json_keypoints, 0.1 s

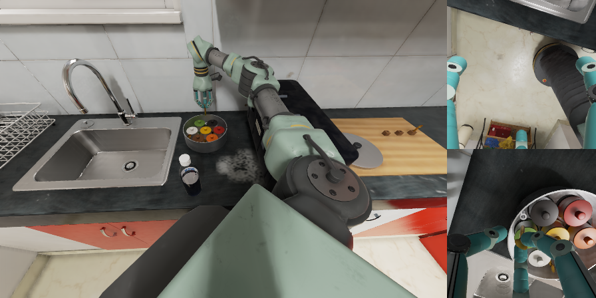R 592 -490 138, 0 0 -100, -70 72 0, 15, tips 0 -30 146, 8 3 147, -7 3 146. L 521 191 436, 0 0 -100, 0 -100 0, 142, tips 0 82 147, 71 -41 147, -71 -41 147. Base. Head -48 48. Camera 80 -60 548, 45 -50 -75, -74 -67 0
{"right": {"points": [592.3, -489.5, 257.7, 604.3, -502.3, 137.7, 579.9, -477.3, 137.7], "thumb": [0.0, -29.7, 146.4], "index": [8.1, 3.1, 146.6], "middle": [-7.4, 3.0, 146.2]}, "left": {"points": [521.3, 190.9, 555.5, 521.1, 110.0, 435.4, 521.0, 272.1, 435.6], "thumb": [0.0, 82.0, 146.6], "index": [71.1, -41.0, 146.5], "middle": [-71.1, -41.0, 146.5]}, "base": [0.0, 0.0, 0.000], "head": [-0.836, 0.837]}

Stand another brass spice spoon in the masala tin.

{"right": {"points": [591.6, -489.1, 239.1, 603.1, -501.1, 119.0, 579.8, -477.2, 119.1], "thumb": [0.0, -30.4, 147.2], "index": [-6.1, 0.7, 139.4], "middle": [7.1, 2.2, 139.4]}, "left": {"points": [521.1, 190.7, 555.5, 521.0, 109.7, 435.4, 520.9, 271.8, 435.5]}, "base": [0.2, 0.1, 0.000]}
